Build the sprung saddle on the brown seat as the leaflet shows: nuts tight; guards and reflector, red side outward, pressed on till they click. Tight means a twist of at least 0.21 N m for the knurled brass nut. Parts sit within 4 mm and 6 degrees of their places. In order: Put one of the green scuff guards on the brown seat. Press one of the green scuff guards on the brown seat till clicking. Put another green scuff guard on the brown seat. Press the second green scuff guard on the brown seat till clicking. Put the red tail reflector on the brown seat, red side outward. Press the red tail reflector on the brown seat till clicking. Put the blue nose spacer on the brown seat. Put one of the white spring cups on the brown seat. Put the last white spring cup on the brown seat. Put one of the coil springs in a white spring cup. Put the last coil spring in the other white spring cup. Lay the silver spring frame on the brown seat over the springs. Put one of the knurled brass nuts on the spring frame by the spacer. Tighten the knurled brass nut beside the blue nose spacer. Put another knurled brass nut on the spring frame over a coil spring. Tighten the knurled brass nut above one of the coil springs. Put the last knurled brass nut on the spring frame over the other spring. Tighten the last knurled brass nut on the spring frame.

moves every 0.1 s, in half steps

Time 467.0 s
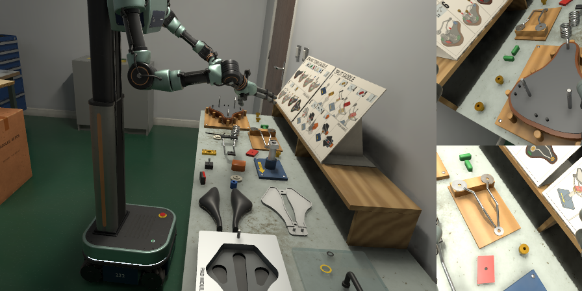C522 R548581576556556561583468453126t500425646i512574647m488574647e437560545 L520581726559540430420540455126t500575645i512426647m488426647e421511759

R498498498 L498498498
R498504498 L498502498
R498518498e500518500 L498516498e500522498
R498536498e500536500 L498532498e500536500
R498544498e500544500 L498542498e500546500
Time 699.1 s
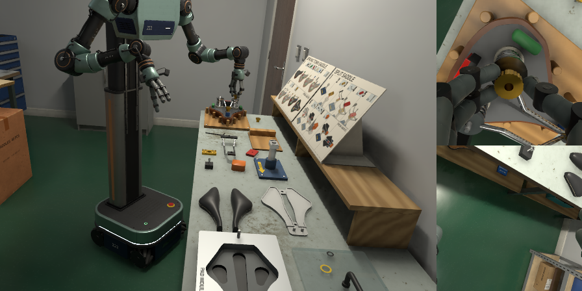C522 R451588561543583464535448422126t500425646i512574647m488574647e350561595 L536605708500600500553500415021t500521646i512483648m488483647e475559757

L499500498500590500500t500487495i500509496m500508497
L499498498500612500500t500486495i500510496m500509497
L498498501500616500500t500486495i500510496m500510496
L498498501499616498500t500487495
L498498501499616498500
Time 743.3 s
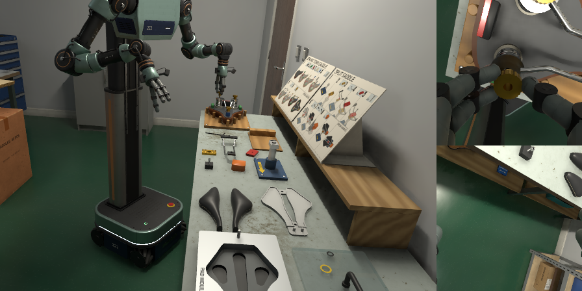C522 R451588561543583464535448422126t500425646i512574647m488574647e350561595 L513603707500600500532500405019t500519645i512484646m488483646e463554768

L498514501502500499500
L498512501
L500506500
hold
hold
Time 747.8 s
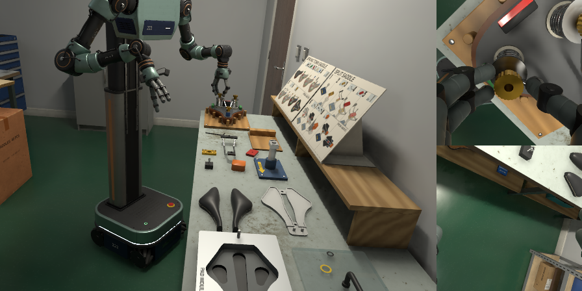C522 R451588561543583464535448422126t500425646i512574647m488574647e350561595 L513606707501600500577500436029t500524645i512478647m488478646e460556767

L500494500
L500490500500498500500
L498490501500466500500
L498494501500420500500
L498498501500394500500
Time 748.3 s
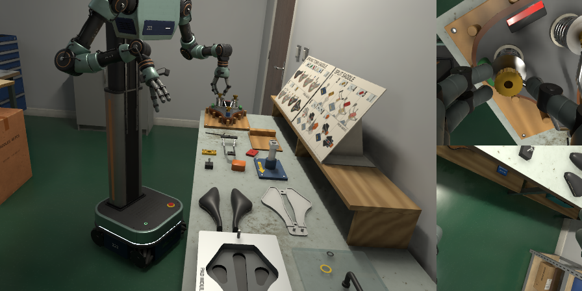C522 R451588561543583464535448422126t500425646i512574647m488574647e350561595 L513604707500600500592500460031t500524645i512476647m488477646e461555767

L497500499499386498500
L497500499499384498500
L498498501500384500500
L500498500498384501500
L500498500498384501500
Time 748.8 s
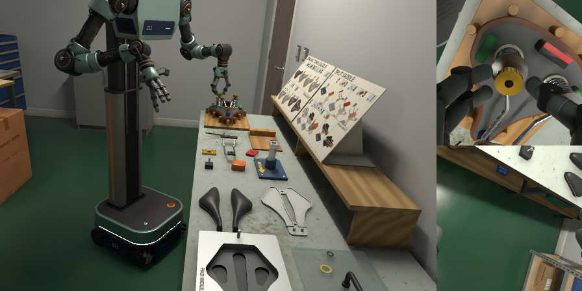C522 R451588561543583464535448422126t500425646i512574647m488574647e350561595 L513604707500600500580500560031t500524645i512476647m488477646e461556767

L498500501500384500500
L498498501500386500500
L498498501499382498500
L498498501499384498500
L498500501500384500500
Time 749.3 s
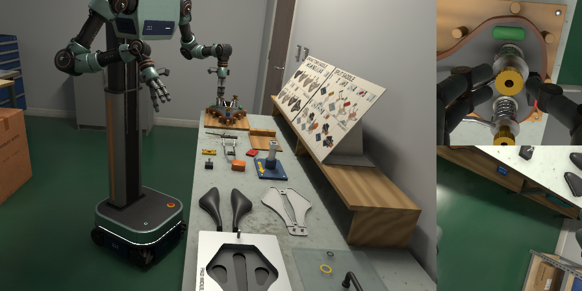C522 R451588561543583464535448422126t500425646i512574647m488574647e350561595 L513604707501600500486500599031t500524645i512476647m488477646e461555768

L499498498500386500500
L499498498500386500500
L498498501499386498500
L498500501499384498500
L498500501497382499500
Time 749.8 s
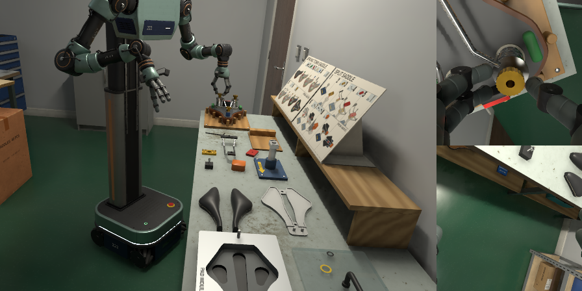C522 R451588561543583464535448422126t500425646i512574647m488574647e350561595 L513604707501600501406501535031t500524645i512476647m488477646e461556767

L498498501498384501500
L498498501500384500500
L499498498500384500500
L497498499499386498500
L498498501499384498500
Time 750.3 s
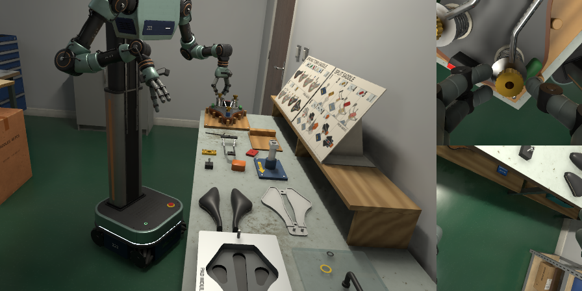C522 R451588561543583464535448422126t500425646i512574647m488574647e350561595 L513604707500600500423500436031t500524645i512476647m488477646e461556767

L498500501500382500500
L500500500500384500500
L500498500500384500500
L498498501499384498500
L498498501499404498500
